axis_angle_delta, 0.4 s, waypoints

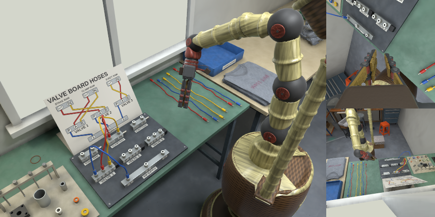R 448 60 197, -14 54 -83, 28 -78 -55, 22. Base. Camera 23 892 1049, 39 -61 -69, -84 -54 -1

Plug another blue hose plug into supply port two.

position: -4.7 -13.7 -5.9; rotation: -0.39 0.84 -0.37 26.6
base: 0.0 0.0 0.0
